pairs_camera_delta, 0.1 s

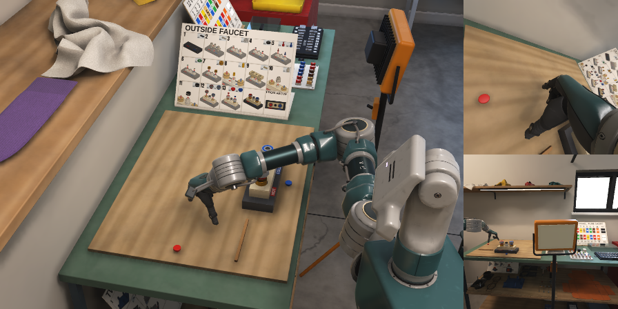R -81 147 1578, 1 78 63, -61 -49 62, 70, tips 15 -12 123, 16 103 125, 6 43 74, -10 40 66, -22 39 60. Base. Camera 1152, 0 -80 -60

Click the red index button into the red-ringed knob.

position x=+0 y=+16 z=+12 grip=-1 thumb thumb_x=+0 thumb_y=+0 thumb_z=-1 index index_x=+0 index_y=+3 index_z=-1 middle middle_x=+0 middle_y=+0 middle_z=+0 ring ring_x=+0 ring_y=+0 ring_z=+0 little little_x=+0 little_y=+0 little_z=+0 | base forward=+0 left=+0 turn_left=+0.0
